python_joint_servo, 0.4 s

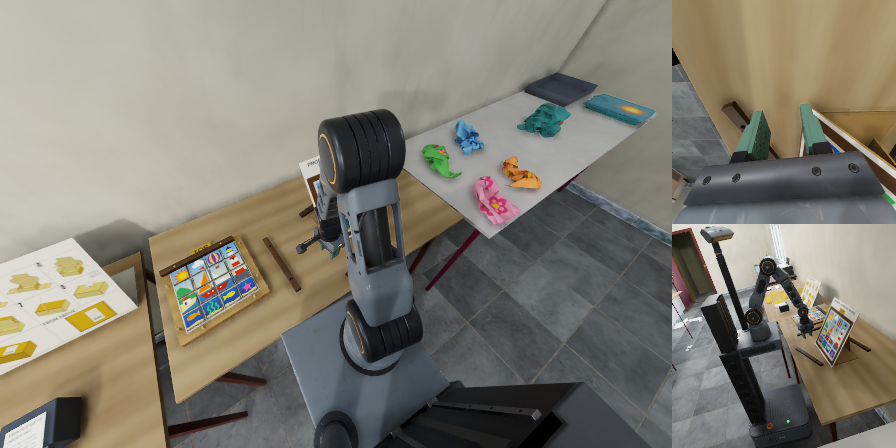R joints 8 24 136 1 19 -113, 366 -45 75, 1 0 -100, 97 24 1, 39. Torso joints 584. Base. Camera 5 130 753, 53 -29 -80, -48 -88 0
arm.servo_j([0.147, 0.424, 2.376, 0.010, 0.335, -1.967])
arm.gripper.move(0.039)
torso.move(0.584)
base.move(0.000, 0.000, 0.000)

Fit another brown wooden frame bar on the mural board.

arm.servo_j([0.539, 0.470, 2.279, -0.005, 0.388, -2.474])
